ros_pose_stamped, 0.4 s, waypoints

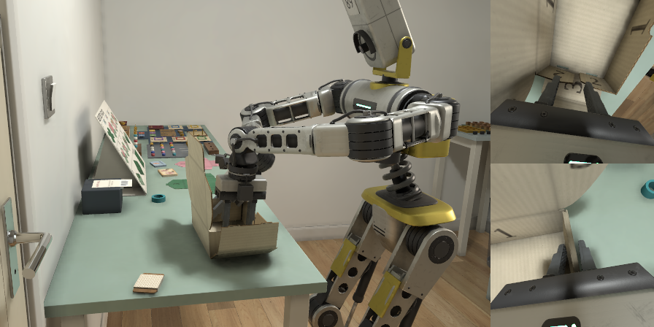R 515 -87 34, 64 -14 -75, -2 -99 17, 25. L 502 135 77, 7 0 -100, -100 -1 -7, 47. Base. Camera 799 1144 497, -29 -93 -25, -96 29 3
right_pose: {position: {x: 0.5149, y: -0.0871, z: 0.0336}, orientation: {x: 0.936, y: 0.019, z: 0.342, w: 0.081}}
right_gripper: {position: 0.0246}
left_pose: {position: {x: 0.5019, y: 0.1353, z: 0.0766}, orientation: {x: -0.712, y: 0.702, z: -0.025, w: 0.022}}
left_gripper: {position: 0.0465}
base: {forward: 0.0000, left: 0.0000, turn_left: 0.000}

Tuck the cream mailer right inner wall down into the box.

right_pose: {position: {x: 0.5180, y: -0.0872, z: 0.0307}, orientation: {x: 0.936, y: 0.021, z: 0.340, w: 0.086}}
right_gripper: {position: 0.0000}
left_pose: {position: {x: 0.5021, y: 0.1377, z: 0.0585}, orientation: {x: -0.712, y: 0.702, z: -0.016, w: 0.016}}
left_gripper: {position: 0.0484}
